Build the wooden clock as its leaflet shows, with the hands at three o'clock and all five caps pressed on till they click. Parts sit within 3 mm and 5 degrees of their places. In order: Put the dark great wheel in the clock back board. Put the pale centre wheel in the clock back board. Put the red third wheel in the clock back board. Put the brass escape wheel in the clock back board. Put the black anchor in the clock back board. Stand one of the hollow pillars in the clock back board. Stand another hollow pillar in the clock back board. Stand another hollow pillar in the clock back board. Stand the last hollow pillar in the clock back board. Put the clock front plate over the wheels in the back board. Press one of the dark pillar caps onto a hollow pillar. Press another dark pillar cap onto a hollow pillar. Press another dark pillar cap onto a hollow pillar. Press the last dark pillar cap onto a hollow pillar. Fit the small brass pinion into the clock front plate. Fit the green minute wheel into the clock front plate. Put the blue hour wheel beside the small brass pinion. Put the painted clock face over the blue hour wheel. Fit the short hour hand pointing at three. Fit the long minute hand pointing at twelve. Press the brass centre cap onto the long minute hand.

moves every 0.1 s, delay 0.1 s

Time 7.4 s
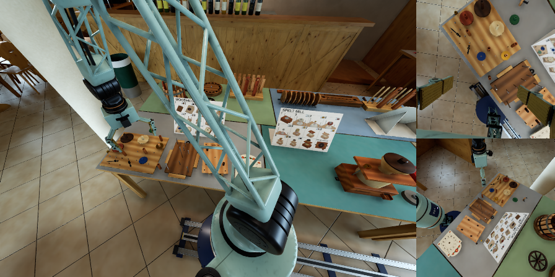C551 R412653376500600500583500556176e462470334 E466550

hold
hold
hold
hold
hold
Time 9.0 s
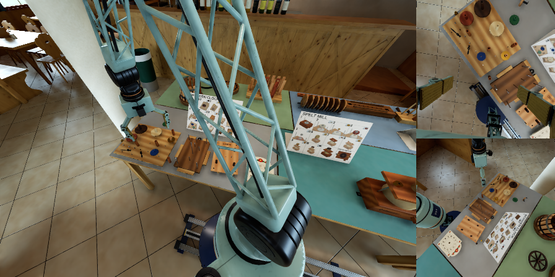C551 R423646382500600500587500549176e474467333 E470550

Re510510491
Re510512491
Re510513491
Re510513490
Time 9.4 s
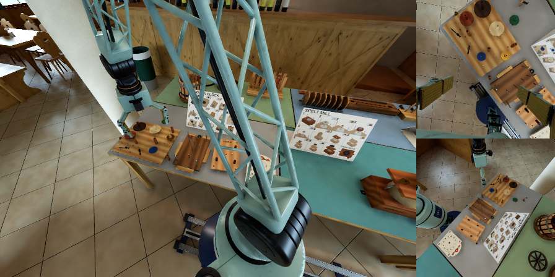C551 R423638382500600500587500549176e478463330 E470550

Re510513491
Re510513491
Re510514491
Re510515491
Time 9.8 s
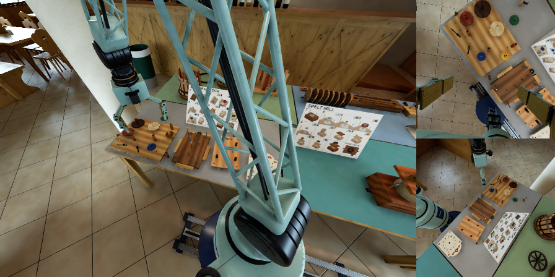C551 R423628382500600500587500549176e483459325 E470550

Re510515491
Re509515492
Re508515492
Re508515492
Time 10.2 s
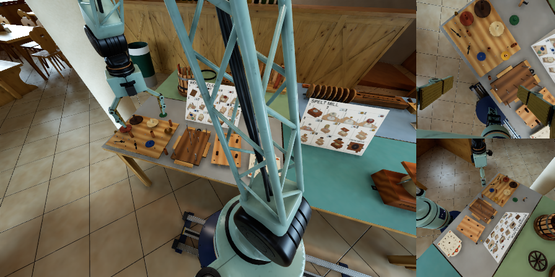C551 R423619382500600500587500549176e487456321 E470550

Re508515492
Re508516493
Re508516493
Re508516493
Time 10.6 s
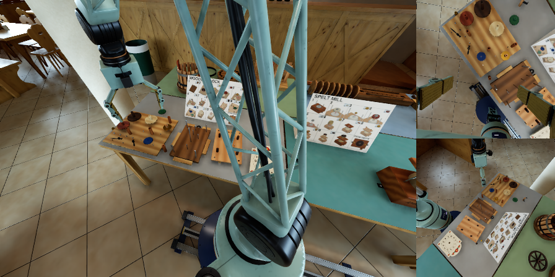C551 R423611382500600500587500549176e491453318 E470550

Re507516493
Re507516494
Re505514495
R500501500e504511496
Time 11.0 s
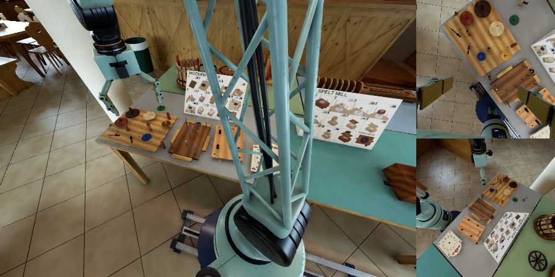C551 R423602382500600500587500549176e494451315 E470550

Re503509498
hold
Re502506499
R500501500
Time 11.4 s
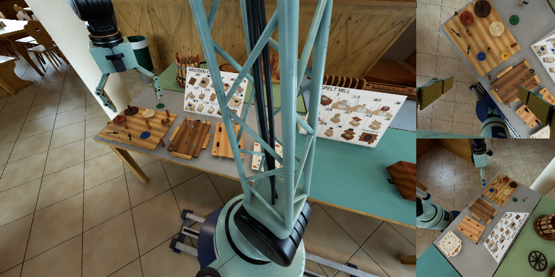C551 R423597382500600500587500549176e496450313 E470550

hold
hold
hold
hold
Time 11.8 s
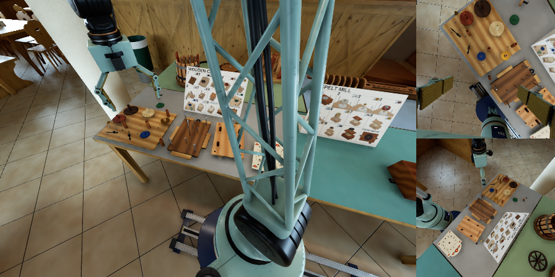C551 R423596382500600500587500549176e496450313 E470550

R494498506500500500460
R487497514500500500460
R479503525500500500460
R473511533500500500460
R467518539500500500460
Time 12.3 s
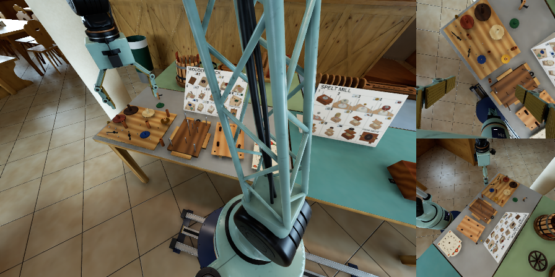C551 R418596388500600500587500549160e492453317 E470550

R465522540500501500460
R464523540501501501460
R465524540502500501460
R465525540502500502460
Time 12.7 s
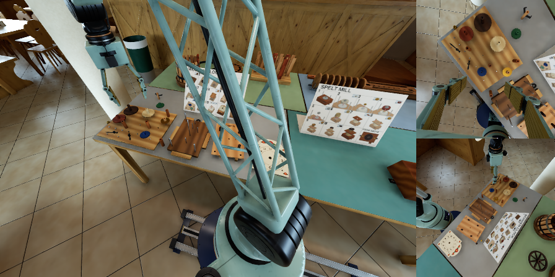C551 R404604404501600498587500549107e478464332 E470550

R465526540502500502460
R466527540502501502460
R465527540502501502471
R466527540
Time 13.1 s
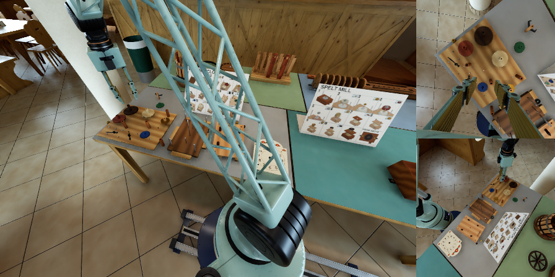C551 R390614421502600498587500548049e464480347 E470550

R466527540
R466528539
R466529539
R467528538
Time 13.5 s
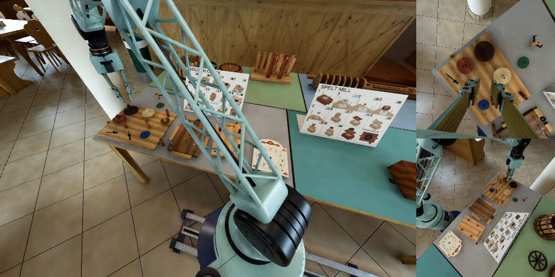C551 R376625437502600498588500548034e452499360 E470550

R470526535
R475523530
R480520524
R486514516
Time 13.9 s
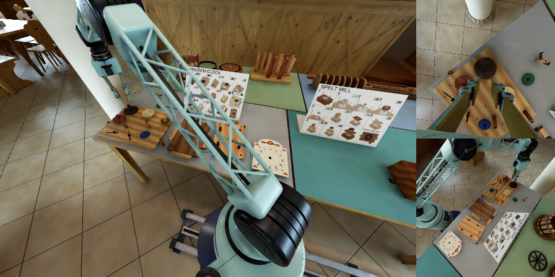C551 R364636451502600498588500548034e442521371 E470550

R490509510
R495504505
hold
hold
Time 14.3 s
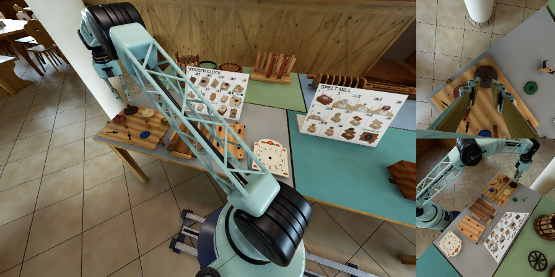C551 R360640456501600499588500548034e439530375 E470550

hold
hold
R499500500
hold
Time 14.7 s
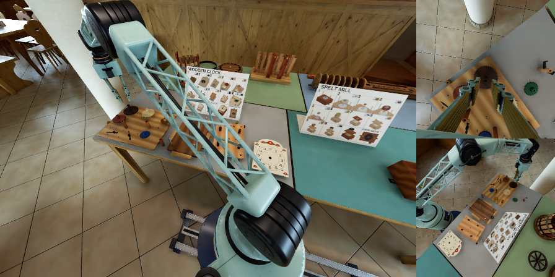C551 R360640457500600500588500548034e440529374 E470550

hold
hold
R500507500500501500500
R501515500
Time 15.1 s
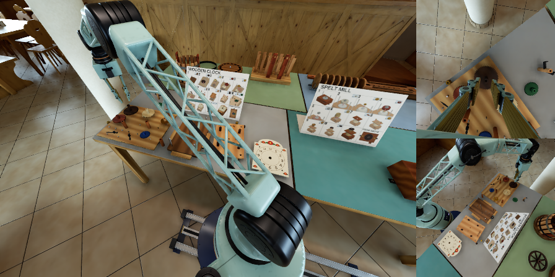C551 R359640457500600500588500548034e440529374 E470550

R501523500
R501525499
R500525499501500500500
R500522500
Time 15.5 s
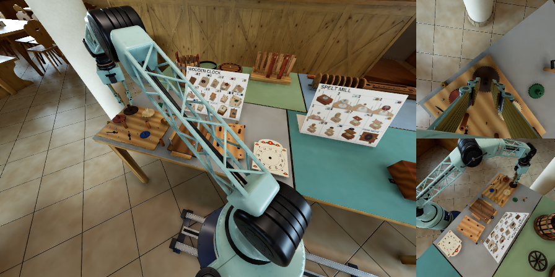C551 R360648456500600499588500547034e439532375 E470550

R500516500
R500511501
R500505500
hold
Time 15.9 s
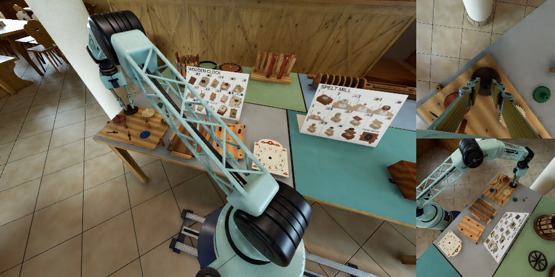C551 R360656456500600500588500547034e438534376 E470550

hold
hold
R500500500500500500475
hold
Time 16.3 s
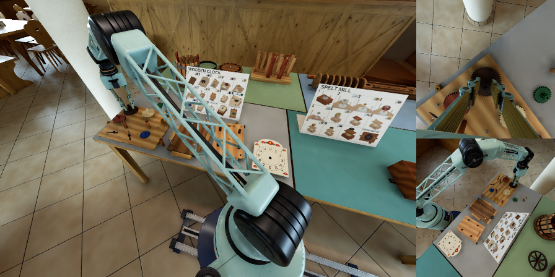C551 R360656456500600500588500547034e438534376 E470550

hold
hold
hold
hold
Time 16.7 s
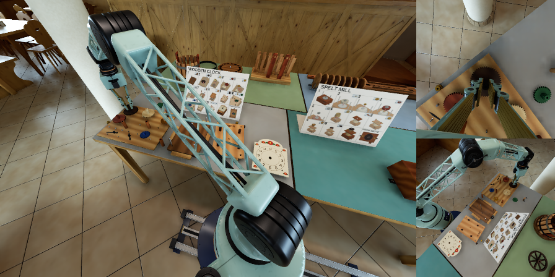C551 R360656456500600500588500547017e438534376 E470550

R500499500
R500492499
R502483496
R507473486
R515468476
R524466468
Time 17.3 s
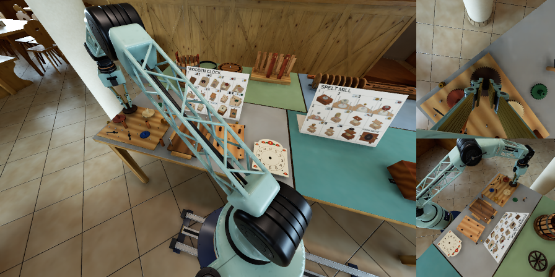C551 R361650454500600501588500547017e440528373 E470550

R531469465
R535473463
R537476463
R539478463
